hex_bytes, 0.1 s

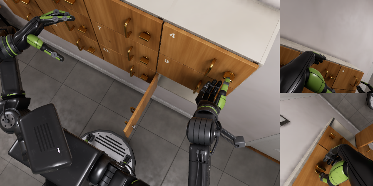R 258 740 260, 49 0 87, -1 100 1, 30, tips 15 24 124, 21 69 125, 4 69 125, -12 70 122, -27 72 109. L -220 630 361, 95 25 -19, -28 42 -86, 96, tips 15 12 123, 21 -106 124, 4 -106 125, -13 -107 122, -28 -104 102. Camera 2163, -1 95 30, 100 1 0

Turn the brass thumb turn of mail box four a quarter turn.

8018048587FD8037F8B05800800800800800800800800800800800800800800800800800800800800800000800800800800800800800800800800800800800800800
